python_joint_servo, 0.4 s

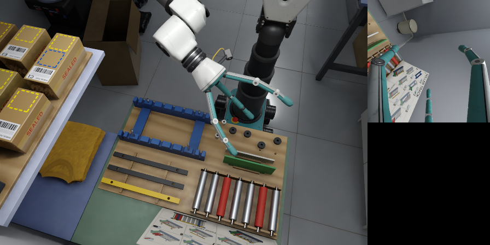R joints 123 61 -125 128 121 -12 10, 564 -37 1185, 36 83 -43, 66 10 75, 175, tips 0 -96 200, 83 48 200, -83 48 200. Torso joints 431. Base. Camera 921 -117 1765, -47 -14 -87, -26 96 -2
arm.servo_j([2.145, 1.057, -2.184, 2.228, 2.107, -0.215, 0.182])
arm.gripper.move(0.175)
arm.move_thumb(0.000, -0.096, 0.200)
arm.move_index(0.083, 0.048, 0.200)
arm.move_middle(-0.083, 0.048, 0.200)
torso.move(0.431)
base.move(0.000, 0.000, 0.000)

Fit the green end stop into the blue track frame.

arm.servo_j([1.922, 0.823, -1.985, 2.145, 1.864, -0.740, 0.734])
torso.move(0.430)
